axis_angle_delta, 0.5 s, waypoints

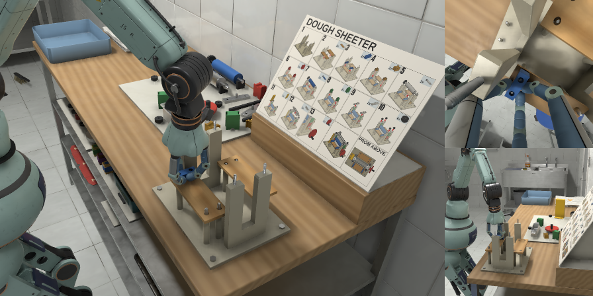R 331 -345 110, 1 14 -99, 0 -99 -14, 14, tips 0 -22 147, 9 8 144, -9 8 145. Base. Camera 13 -978 660, 46 69 -56, 84 -54 2

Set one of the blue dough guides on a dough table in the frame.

gripper: 3.8; thumb: 0.0 -0.7 0.0; index: 1.6 0.6 0.2; middle: -1.6 0.6 0.2
base: 0.0 0.0 0.0
